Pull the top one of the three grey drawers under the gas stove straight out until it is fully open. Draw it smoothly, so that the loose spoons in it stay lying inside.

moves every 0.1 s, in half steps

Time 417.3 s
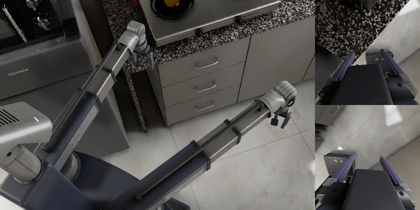C562 R589840403500600500589500454080e569777388 L456839482500600500589500454080e444777460

R500498500500500500460 L499498498
R492498506501502502460
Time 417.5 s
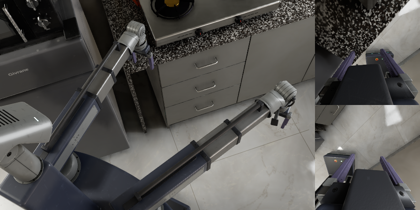C562 R589840403500600500589500454080e569777388 L456839482500600500589500454080e444777460

R481498521507504505460 L496498495
R465496539512508508460 L495498491
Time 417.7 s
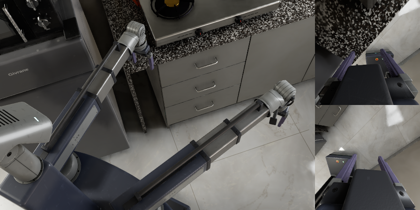C562 R587840406498600502588503452063e568777389 L456839482500600500589500454080e444777460

R451494557516512513460 L490498485
R437492574519516518500 L488498479
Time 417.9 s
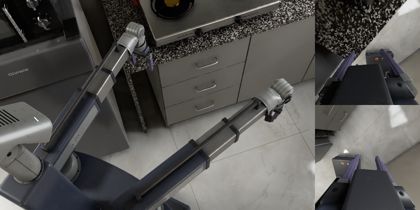C562 R582839412494599508585510449045e567777390 L455839480500600500589500454080e443777459

R428488589524518520500 L486498473
R425482594528520521500 L484498467
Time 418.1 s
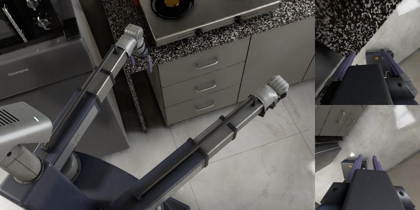C562 R577839418489598514582517445031e564777393 L454840478500600500589500454080e442777456

R424478600528520521500 L481498464
R428474599526520523500 L477498459
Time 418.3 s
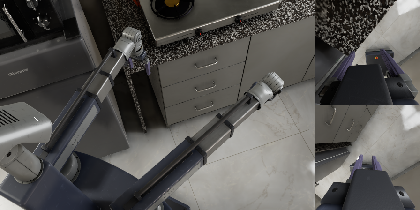C562 R568836431483595527575530441027e561777396 L452839474500600500589500454080e440777453

R431470602527520524500 L476498455
R435464601529520523500 L475498453
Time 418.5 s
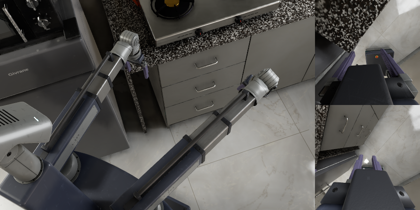C562 R561834441477590536568541440027e558777400 L449839470500600500589500454080e438777448

R438460599529520523500 L475498450
R441456599529522523500 L474498449
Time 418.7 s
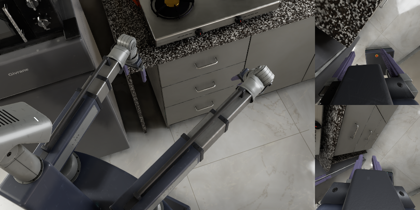C562 R557831448474586544562549440027e555777403 L447839466500600500589500454080e436777444

R444454596528522521500 L474498449
R449450596528520521500 L474498452
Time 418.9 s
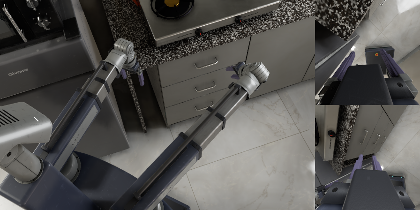C562 R550826460472578556552561441027e552777406 L444839460500600500589500454080e433777439

R453448592528520521500 L475498453
R458444591527520524500 L476498455
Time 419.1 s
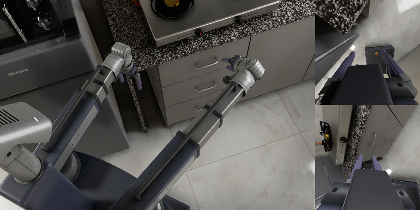C562 R546821469470570565543570443027e549777409 L442839455500600500589500454080e431777434

R461442588527520524500 L478498456
R465438587529520523500 L479498461
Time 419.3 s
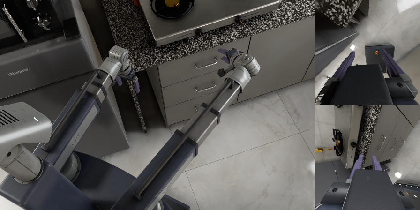C562 R542816478469562572533578447027e546777412 L440839451500600500589500454080e429777430

R468436585528522521500 L482498465
R474440575526520520500 L485498471
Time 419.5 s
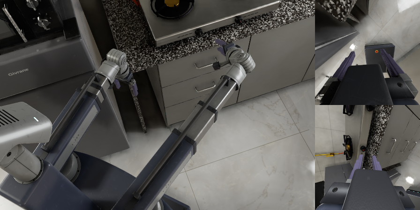C562 R539810486471552580523585453027e543777415 L438839448500600500589500454080e427777426

R479446563522516518500 L488498476
R486456550518512513500 L491498482
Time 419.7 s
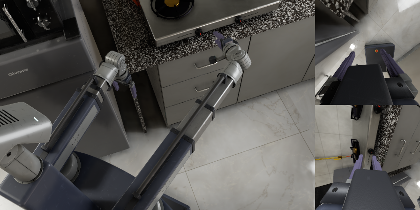C562 R537805492472545585516589458027e540777418 L437839446500600500589500454080e425777424

R491466533513510510500 L493498488
R495478519508506507500
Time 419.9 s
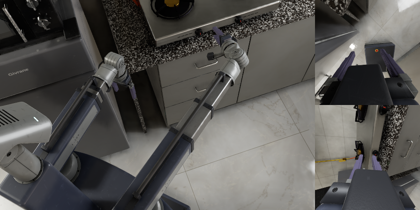C562 R537802495474541587512591461027e539777420 L436839445500600500589500454080e425777423

hold
hold
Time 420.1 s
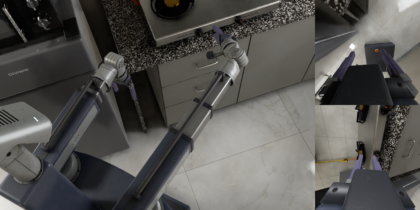C562 R536802496474540588511592462027e539777420 L436839445500600500589500454080e425777423

hold
L500498497
hold
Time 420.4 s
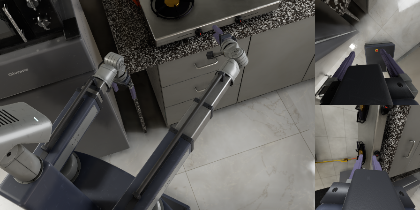C562 R536802496474540588511592462027e539777420 L436839445500600500589500454080e425777423

L500498497
R499498498
hold
L499498498
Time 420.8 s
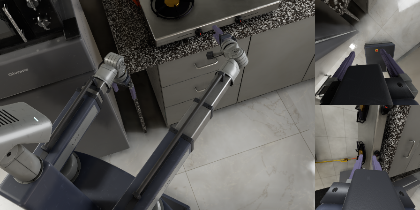C562 R536802496474540588511592462027e539777420 L436839445500600500589500454080e425777422

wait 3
R499502498 L500504500
R499510498e499512498 L500510500e500512500
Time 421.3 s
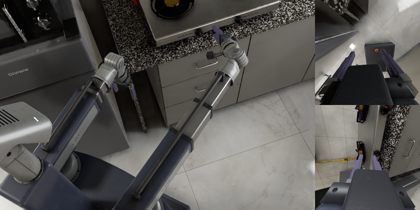C562 R536802496474540588511592462027e538777420 L436840444500600500589500454080e425777422

R500520500e499522498 L500520500e500522500
R500528500e500532500 L500530500e500532500
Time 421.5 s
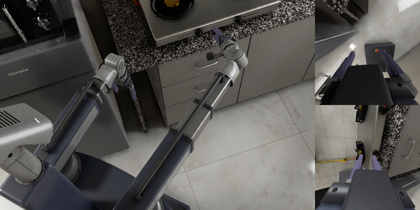C562 R536803496474540588511592462027e538779420 L436841444500600500589500454080e425779422

R500538500e500540500 L500540500e500540500
R499546498e499546498 L499548498e500546500
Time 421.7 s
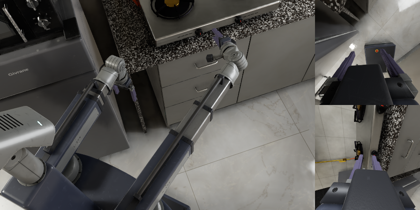C562 R536808496474540588511592462027e538783420 L436845445500600500589500454080e425783422

R500554500e498548501 L499554498e499548498
R500560500e498550504 L500560500e500550500
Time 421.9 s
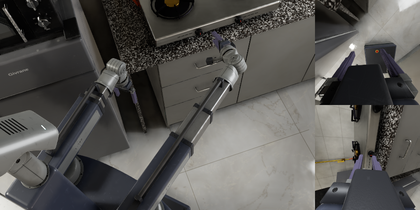C562 R536813496474540588511592462027e538788420 L436850444500600500589500454080e425788422

R500558500e500548503 L500560500e500548500
R499556498503500500500e498550501 L500562500e500550500
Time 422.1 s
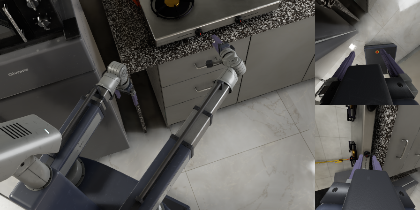C562 R536819496474541587512591461027e538793421 L436855444500600500589500454080e425793422

R499550498e499548498 L499560498e500548500
R499552498e500548500 L500562500e500548500
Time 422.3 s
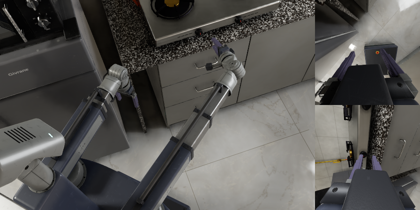C562 R536823496474541587512591461027e538797420 L436860444500600500589500454080e425797422

R500554500e500550500 L500562500e500550500
R500554500e500550500 L500562500e500550500
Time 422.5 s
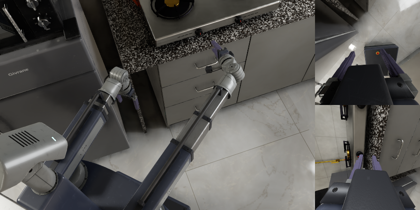C562 R536829496474541587512591461027e538803420 L436865444500600500589500454080e425803422

R500552500e500548500 L499560498e500548500
R500552500e500550500 L499562498e500550500
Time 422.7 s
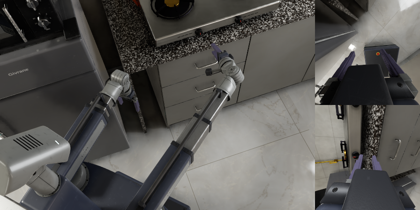C562 R536833496474541587512591461027e538807421 L436870444500600500589500454080e425807422

R500552500e500550500 L500562500e500550500
R500554500e500550500 L500562500e500550500
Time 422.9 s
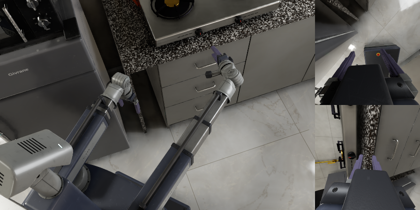C562 R536837496474541587512591461027e538813421 L436874444500600500589500454080e425813422

R499554498e500548500 L500562500e500548500
R499552498e499548498 L500562500e500548500
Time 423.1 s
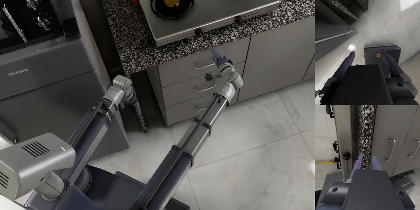C562 R536844496474541587512591461027e538818421 L436880444500600500589500454080e425818422

R499552498e499548498 L500560500e500548500
R500552500e500550500 L500560500e500550500
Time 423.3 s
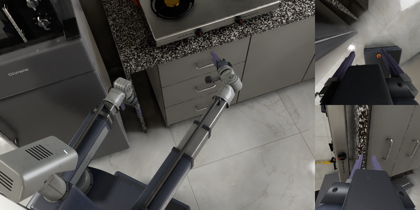C562 R536848496474541587512591461027e538822421 L436885444500600500589500454080e425822422

R500554500e500550500 L499562498e499550498
R500552500e500550500 L499560498e500550500
